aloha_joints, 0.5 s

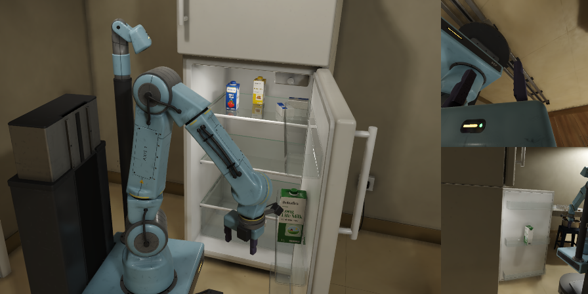R joints -20 2 -27 137 -2 46 92, 356 -15 730, 4 9 -99, 87 -49 -1, 72. Torso joints 224. Base. Camera 416 -913 1401, -15 91 -39, 98 18 3
[-0.343, 0.028, -0.467, 2.398, -0.037, 0.811, 1.612, 1.00, 0.224, 0.000, 0.000, 0.000]

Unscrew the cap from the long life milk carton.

[-0.358, 0.016, -0.479, 2.388, -0.057, 0.836, 1.621, 1.00, 0.199, 0.000, 0.000, 0.000]
